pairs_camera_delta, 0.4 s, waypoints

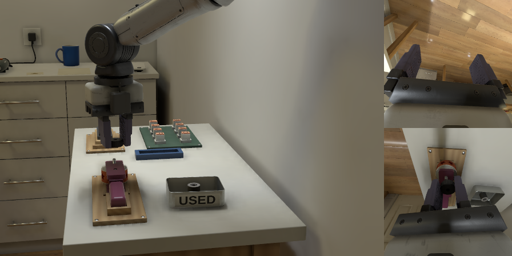R -141 20 974, -1 97 25, 91 -9 40, 25. L -495 -92 912, 0 97 24, -94 7 -32, 94. Camera 344, 1 -97 -24

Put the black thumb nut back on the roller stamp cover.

R: position x=+1 y=+2 z=-5 rotation rx=+0.0 ry=-0.7 rz=-0.2 grip=-9 | L: position x=+0 y=+0 z=+0 rotation rx=+0.0 ry=+0.0 rz=+0.0
